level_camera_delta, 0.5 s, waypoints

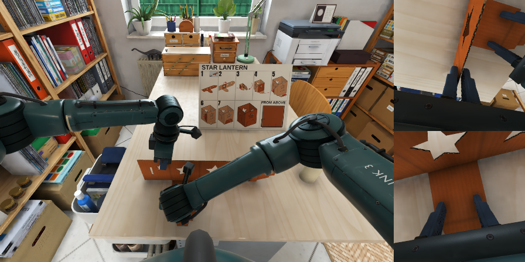R -41 533 283, 1 86 50, 100 0 -2, 50. L -106 446 353, -18 98 -1, 0 -1 -100, 9. Base. Camera 550, 0 65 76, 100 0 0

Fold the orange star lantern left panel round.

R500507501499500500501 L473499507501500508501 B500500500
